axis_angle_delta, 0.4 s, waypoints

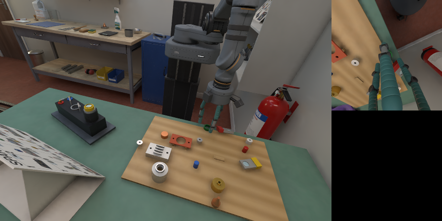R 421 211 40, 0 0 -100, -96 -27 0, 67. Base. Camera 1008 124 507, -78 -16 -60, -26 96 8

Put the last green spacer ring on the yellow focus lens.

position: -0.1 0.0 -1.6; rotation: 0.52 -0.57 -0.64 0.1; gripper: 5.0
base: 0.0 0.0 0.0
